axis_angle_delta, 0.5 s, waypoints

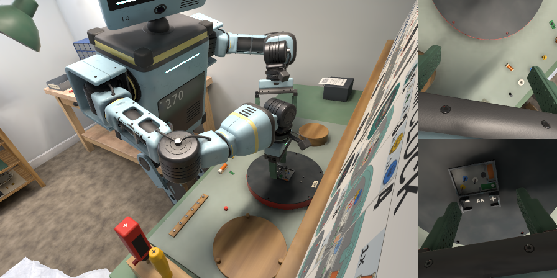R 470 -17 80, -3 0 -100, 5 -100 0, 70. L 399 130 185, 12 -32 -94, -88 -47 5, 110. Base. Camera 722 -583 651, -56 60 -57, 80 58 -18

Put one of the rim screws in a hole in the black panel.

right position: -8.1 -7.5 0.8; rotation: 0.01 0.00 1.00 17.5; gripper: 3.3
left position: 0.0 0.0 0.0
base: 0.0 0.0 0.0
